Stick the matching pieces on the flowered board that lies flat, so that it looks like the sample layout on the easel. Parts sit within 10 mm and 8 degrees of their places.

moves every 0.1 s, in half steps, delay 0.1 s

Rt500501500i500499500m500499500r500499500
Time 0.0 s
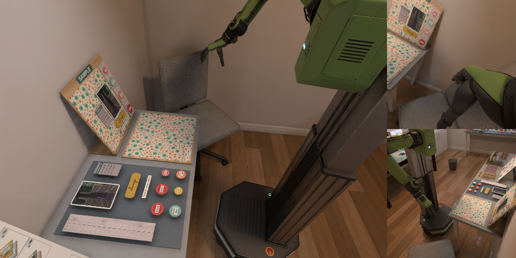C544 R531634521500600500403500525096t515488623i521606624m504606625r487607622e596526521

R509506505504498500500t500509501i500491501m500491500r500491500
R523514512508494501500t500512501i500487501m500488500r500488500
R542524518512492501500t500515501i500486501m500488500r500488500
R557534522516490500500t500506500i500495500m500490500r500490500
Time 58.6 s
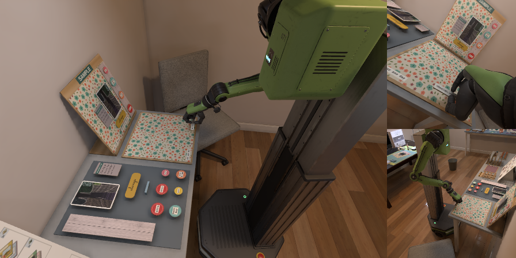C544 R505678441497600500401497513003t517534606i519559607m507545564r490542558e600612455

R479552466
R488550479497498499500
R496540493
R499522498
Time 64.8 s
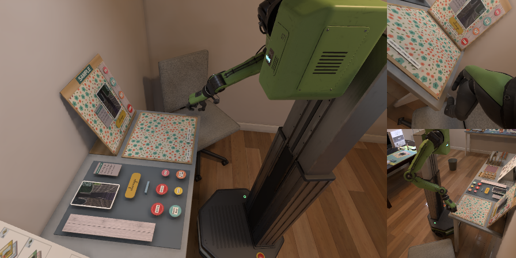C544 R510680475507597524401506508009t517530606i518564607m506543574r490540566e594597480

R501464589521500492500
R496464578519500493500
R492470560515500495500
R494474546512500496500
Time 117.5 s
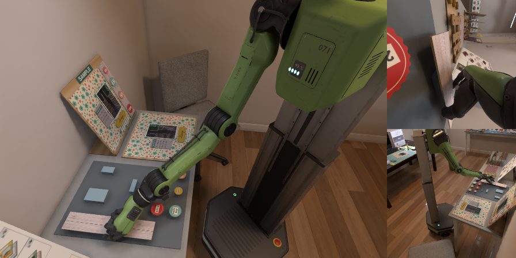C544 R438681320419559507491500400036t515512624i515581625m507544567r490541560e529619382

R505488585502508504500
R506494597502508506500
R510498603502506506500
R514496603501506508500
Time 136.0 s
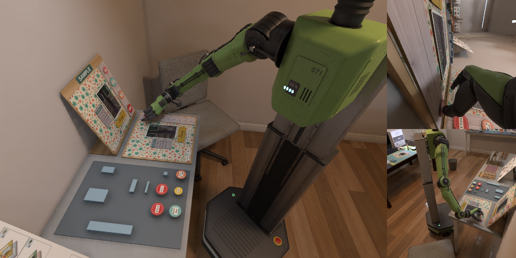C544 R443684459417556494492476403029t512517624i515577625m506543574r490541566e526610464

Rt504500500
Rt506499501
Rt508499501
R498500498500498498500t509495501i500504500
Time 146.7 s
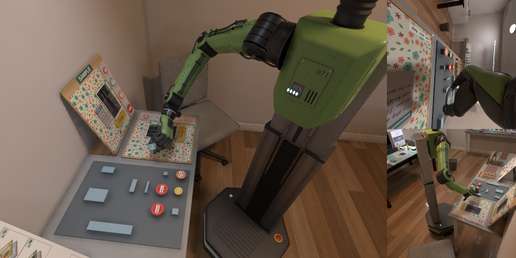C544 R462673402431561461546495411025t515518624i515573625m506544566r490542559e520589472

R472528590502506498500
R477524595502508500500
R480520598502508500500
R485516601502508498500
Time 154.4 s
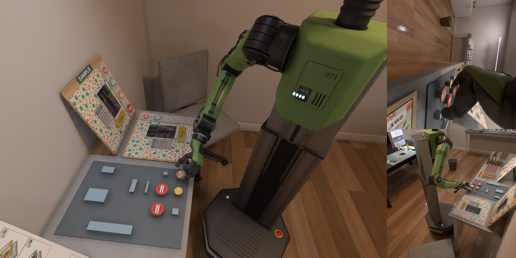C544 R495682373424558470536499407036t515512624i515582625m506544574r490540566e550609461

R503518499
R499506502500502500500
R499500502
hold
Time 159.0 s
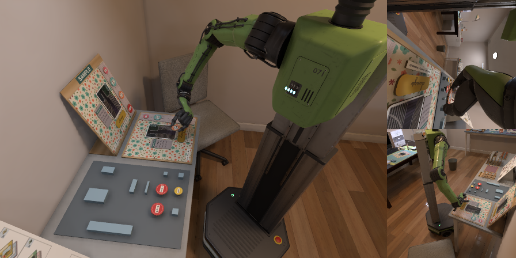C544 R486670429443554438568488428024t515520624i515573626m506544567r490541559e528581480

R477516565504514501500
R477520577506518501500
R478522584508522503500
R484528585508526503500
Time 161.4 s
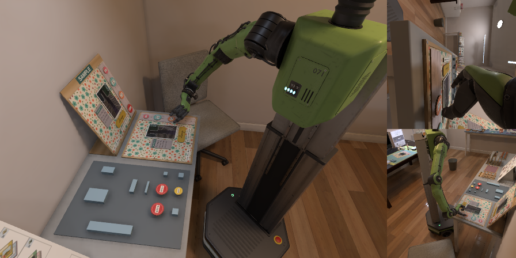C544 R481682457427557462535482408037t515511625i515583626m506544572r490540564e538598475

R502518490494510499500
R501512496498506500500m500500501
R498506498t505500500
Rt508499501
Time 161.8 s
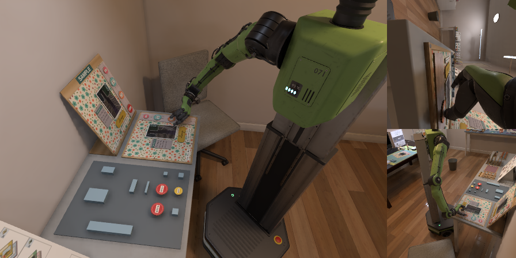C544 R481685456425556464529479407036t508512624i515583626m506543574r490540566e540602473

Rt510499501
R496500497t512496501i501503500
R490488488500494498500t513495501i500503500
R482478475500488498500t514494501
R473480455503486496500t513496500
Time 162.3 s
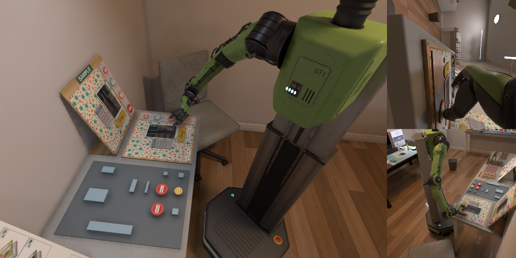C544 R479683453427556462532479408042t515507625i515585626m506544574r490540566e539600474

R466486436505490497500
R465490417507494497500t504500500
R468492408508496499500t495501500
R473492404508498499500t492502500
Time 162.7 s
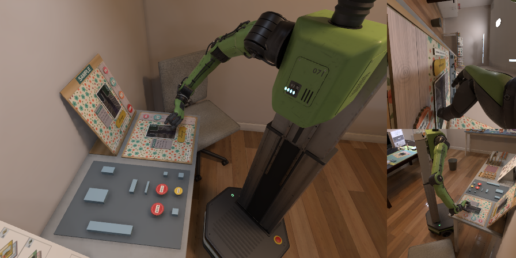C544 R472682437430559461537483409043t522506625i515585626m506544574r490540566e534595476

R477490403508500499500
R482486402510502500500
R488480401512504500500
R496474402510504500500
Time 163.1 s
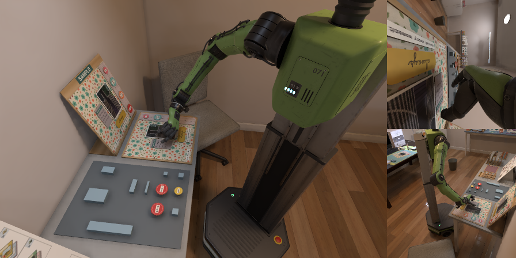C544 R468679417429562466535490407042t515508624i515585626m506544574r490540566e531593476

R501466405510504500500
R506462414510504500500
R510462425510506502500
R512466441508506501500
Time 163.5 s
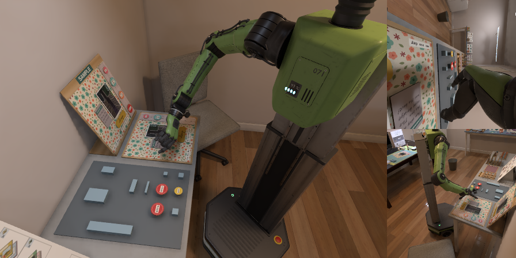C544 R469672399428564474532497405042t515508624i515585626m506544574r490540566e529592476

R511470457506504501500
R508482477
hold
R500500500
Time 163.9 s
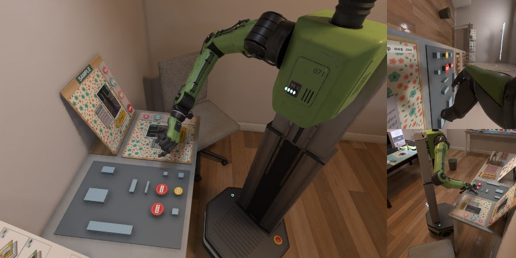C544 R471668393427565477530500405042t515508624i515585626m506544574r490540566e528591476

hold
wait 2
B500500505
B500500518
B500500534
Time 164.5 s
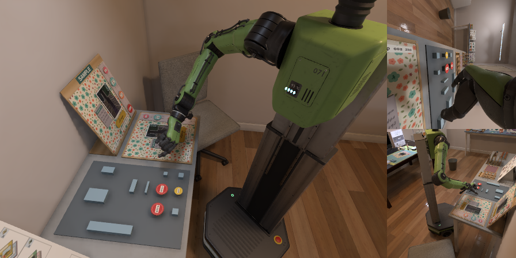C544 R471668391428565476532500405042t515508624i515585626m506544574r490540566e527591475

B500500542
R498498498 B500500536
B500500519
R501500502
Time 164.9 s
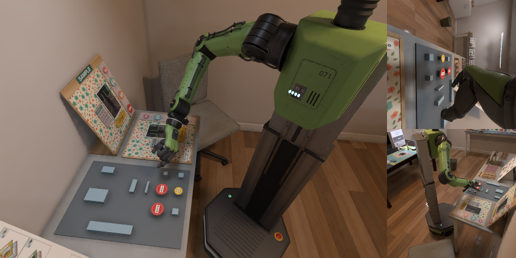C544 R470667378431565469541500409042t515508624i515585626m506544574r490540566e519591468

hold
hold
hold
hold
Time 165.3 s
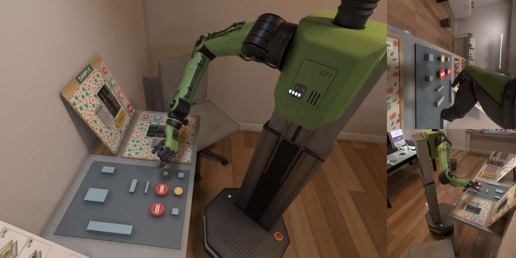C544 R470668379430565469541500409042t515508624i515585626m506544574r490540566e518591468

R501508488498512508500
R503518474496524513500
R512524458496532515500
R518528443497532512500
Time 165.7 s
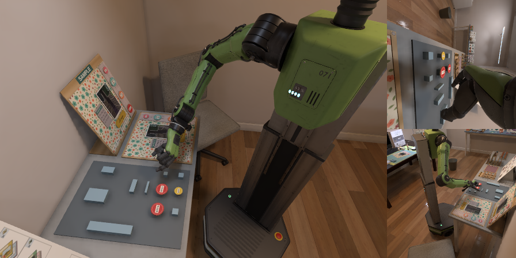C544 R470670376423560476530500405042t515508624i515585626m506544574r490540566e526600466

R524532428498530508500
R527538420499526502500
R525538426499518498500
R523536442499510498500
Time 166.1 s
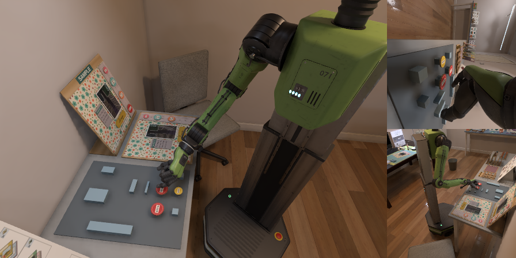C544 R475678359418556493508500400042t515508624i515585626m506544574r490540566e554628442

R516534467499506498500
R510530486
R505518497
hold
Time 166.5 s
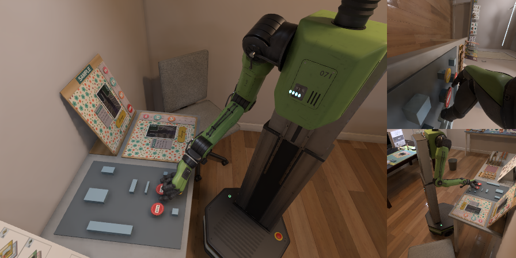C544 R477684354418557495506499400042t515508624i515585626m506544574r490540566e559632434

hold
hold
Rt500504500i500497500
Rt500511500i500490500
Ri501490500
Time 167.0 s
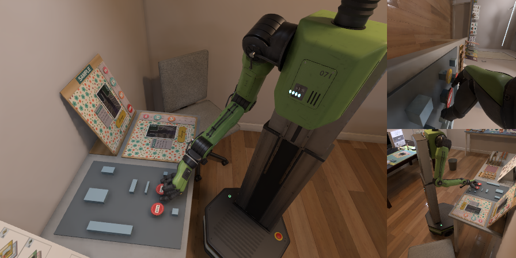C544 R477684355418557495506499400035t515512624i515581626m506544574r490540566e559632434

Rt500503500i501497500m500500499
Rt500504499i500498499m500500497r500500497
Rt500507499i500496499
Rm500500497r500500497
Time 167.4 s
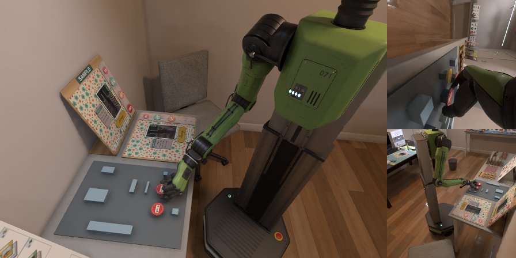C544 R477684355418557495506499400029t515516624i515576625m506544572r490541564e559632434

Ri500495500m500500497r500500497
R499498502i500494500m500500497
R497486510t500505500m500500497r500501498
R494474521501496502500t500506500i501494499r500501498
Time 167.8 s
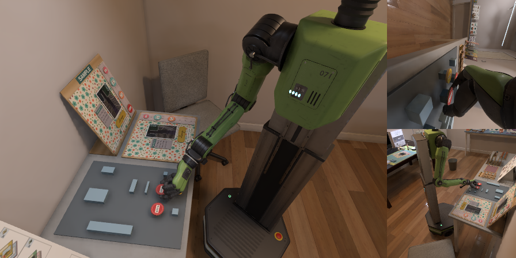C544 R477684355418557495506499400027t515517624i515576626m506544569r490541561e559632434

R489470545500490506500
R482474564499484510500
R480480579499476510500
R481484584500468508500
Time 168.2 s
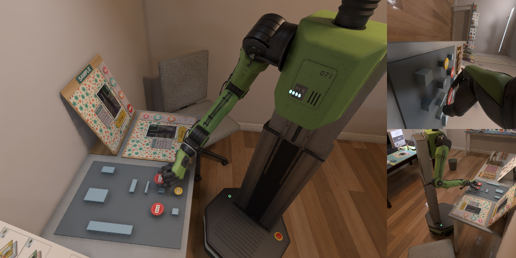C544 R474677367416552485518500402027t515517625i515576625m506544567r490542559e548621452

R485486577499464504500
R490486566498464499500
R494484557499466496500
R498484551502466492500
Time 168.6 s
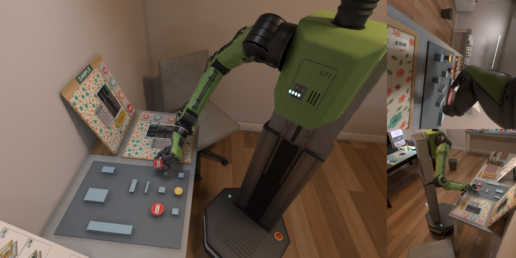C544 R472674380422551465540499408027t515517625i515576625m506544567r490542559e535606465

R499482548503466490500
R501482540503470490500
R502488523502482492500
hold
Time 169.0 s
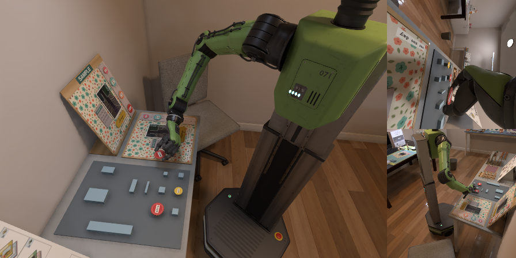C544 R473671389435557450559497420027t515517625i515576625m506544567r490542559e519589469

R500498500500500500500
hold
hold
B500500492
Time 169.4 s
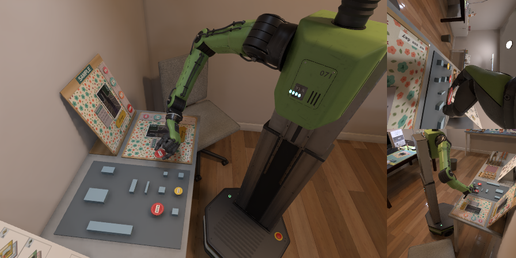C544 R473671389436558449560496420027t515517625i515576625m506544567r490542559e517587469

B500500478
R502500501 B500500461
B500500447
R502500502 B500500436
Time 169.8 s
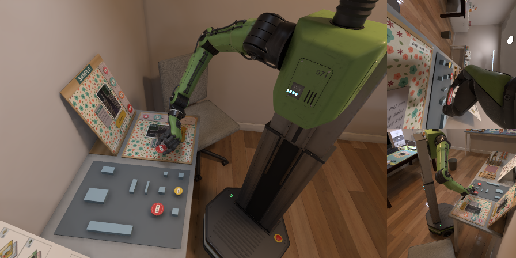C544 R474671398432558454554497416027t515517625i515576625m506544567r490542559e522587474

B500500430
B500500427
R500500500 B500500429
B500500434
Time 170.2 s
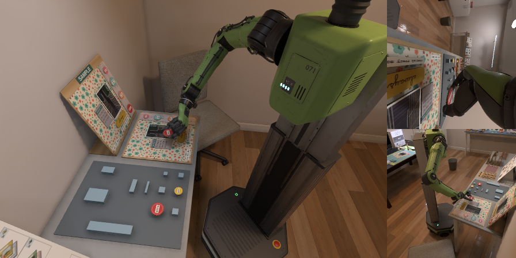C544 R480671423424558469535496407027t515517625i515576625m506544567r490542559e542587486

B500500442
B500500454
R500500498 B500500469
B500500486
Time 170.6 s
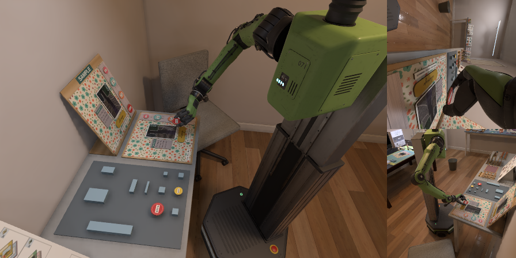C544 R488671442420558482519496402027t515517625i515576625m506544567r490542559e563588494

R499498496
hold
hold
R500500500
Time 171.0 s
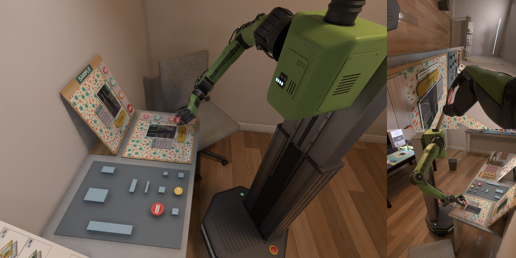C544 R488671442420558483519496402027t515517625i515576625m506544567r490542559e564587495

hold
hold
R508506513500498500500
R518514529500496498500
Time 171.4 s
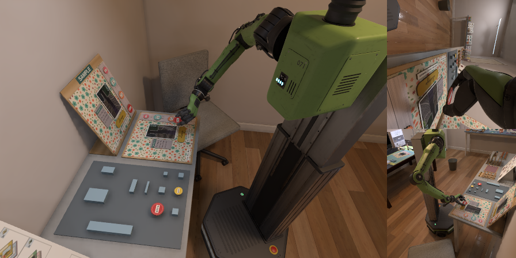C544 R488671442420558482519496402027t515517625i515576625m506544567r490542559e563587495

R528520544
R532524553502498500500
R535530557502502500500
R535534557502508502500
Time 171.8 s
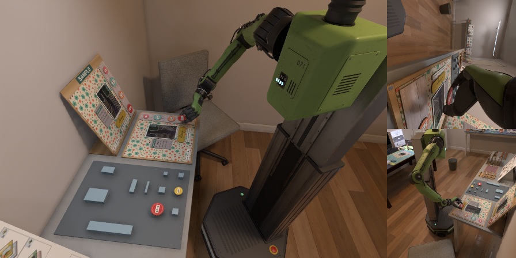C544 R495676453421558482520497402027t515517625i515576625m506544567r490542559e566587495

R531538545502514502500
R522540533503518504500
R513536518503518504500
R507528507502516502500
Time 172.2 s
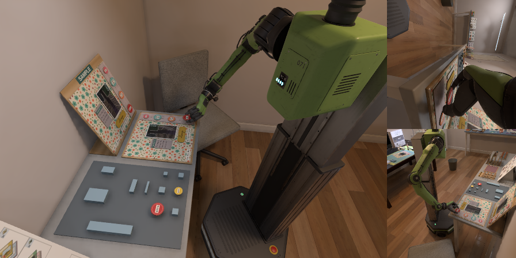C544 R500683461418557490511498401027t515517625i515576625m506544567r490542559e572592492

R502516500
R500506500
hold
hold
Rt501505499i500496499m500500499
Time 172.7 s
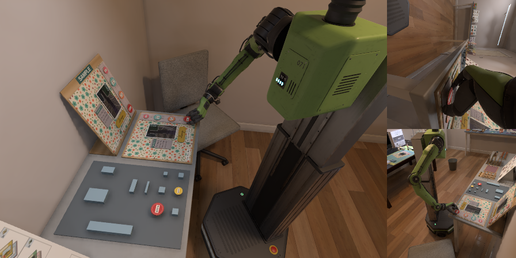C544 R500686461418557495505499400027t515517625i515576625m506544567r490542559e576596489

Rt500502500i500499500m500500499
Rt500499500i500501500m500500501
R500498498t500497500i500502500m500500501
R501488496496494499500t500496500i500503500
R502478489493490497500t500496500i500504500
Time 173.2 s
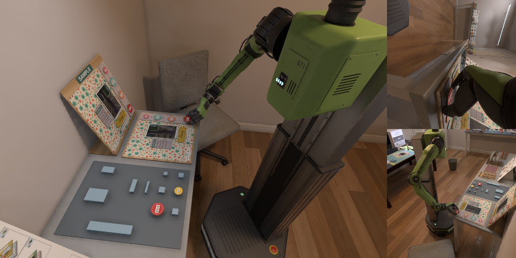C544 R500686461418557494506499400030t515515625i515578625m506544567r490542559e575595490

R502476477487492498500t500493500i500507500m500500503r500499503
R502482467482498499500m500500505r500499505
R501496463478510500500m500500505r500499505
R500512467480516502500t500499500r500500504
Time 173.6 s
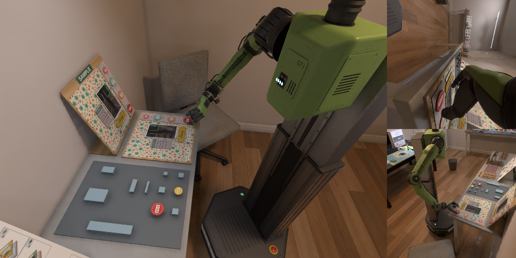C544 R501682456419557486509488401040t515509625i515585625m506543571r490540563e576596490

R498520480488518502500m500500502
R496520491496514501500
R497512496
R498506500t507501500
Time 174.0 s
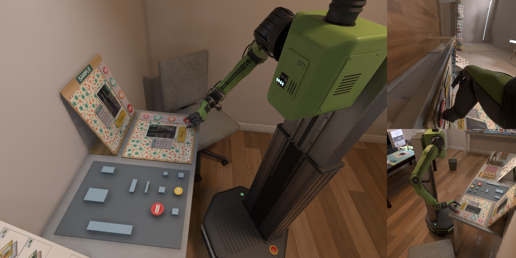C544 R500685452417555491498481402041t508508624i515585625m506543574r490541566e580602485

Rt510501500
R499502504498500498500t512501501
Rt513501501
Rt515502501
R499496504498498498500t516498501i500504500
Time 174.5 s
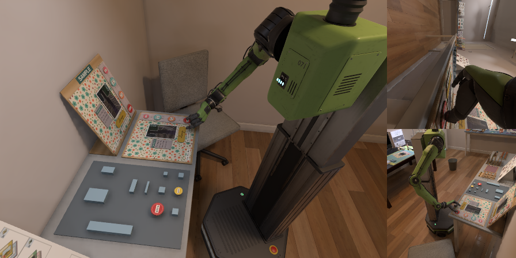C544 R500686452417555492498482402042t507508623i515585625m506543574r490541566e580603485

R501478508498488498500t516488501i500513500
R506460511496476499500t519482500i501515500
R515450518496468499500t516480497i501515498
R524450522496464499500t504485496i500508498
